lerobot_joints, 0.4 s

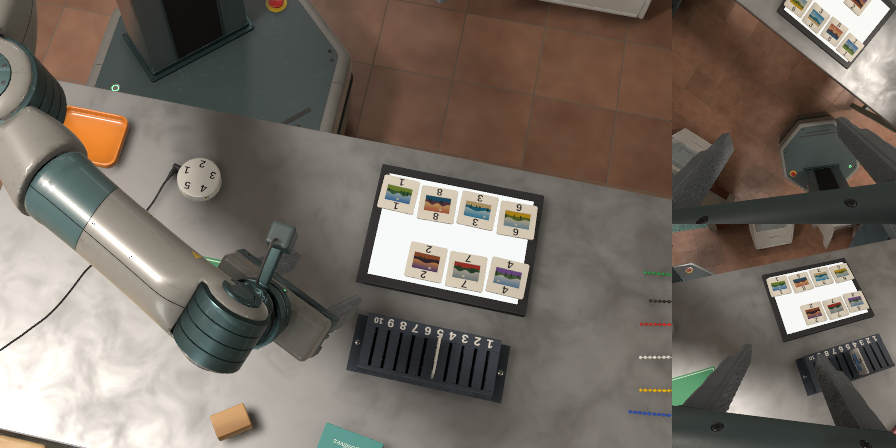R joints 86 25 -81 42 -65 94 -91, 759 -191 156, -20 51 -83, 94 35 -1, 78. L joints 93 36 -71 108 -81 109 -106, 559 172 273, 0 0 -100, 0 -100 0, 128. Torso joints 731. Camera 1091 -371 1248, -33 20 -92, 54 84 -1
{"right_j1.pos": 86.3, "right_j2.pos": 24.9, "right_j3.pos": -80.8, "right_j4.pos": 42.1, "right_j5.pos": -64.6, "right_j6.pos": 94.2, "right_j7.pos": -91.4, "right_grip.pos": 61, "left_j1.pos": 93.2, "left_j2.pos": 36.0, "left_j3.pos": -70.5, "left_j4.pos": 107.8, "left_j5.pos": -80.8, "left_j6.pos": 109.4, "left_j7.pos": -106.2, "left_grip.pos": 100, "t1.pos": 731.2}

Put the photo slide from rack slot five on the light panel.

{"right_j1.pos": 74.4, "right_j2.pos": 32.5, "right_j3.pos": -74.1, "right_j4.pos": 56.8, "right_j5.pos": -61.2, "right_j6.pos": 61.8, "right_j7.pos": -65.6, "right_grip.pos": 61, "left_j1.pos": 93.1, "left_j2.pos": 36.0, "left_j3.pos": -70.5, "left_j4.pos": 107.8, "left_j5.pos": -80.8, "left_j6.pos": 109.4, "left_j7.pos": -106.2, "left_grip.pos": 100, "t1.pos": 731.2}
